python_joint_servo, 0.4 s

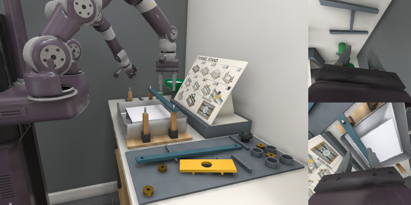R joints -25 37 7 87 1 48 -44, 481 6 210, 1 1 -100, -93 38 -1, 46. L joints 40 -2 80 67 -101 -1 66, 425 490 146, 45 36 -82, -16 93 33, 50. Torso joints 766. Base. Camera 192 -804 406, 26 92 -30, 96 -27 -1
right.servo_j([-0.429, 0.643, 0.127, 1.519, 0.010, 0.832, -0.763])
right.gripper.move(0.046)
left.servo_j([0.695, -0.039, 1.390, 1.169, -1.769, -0.011, 1.151])
left.gripper.move(0.050)
torso.move(0.766)
base.move(0.000, 0.000, 0.000)

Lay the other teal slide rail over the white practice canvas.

right.servo_j([-0.198, 0.545, 0.177, 1.640, 0.002, 0.763, -0.484])
left.servo_j([0.695, -0.038, 1.390, 1.168, -1.769, -0.011, 1.151])
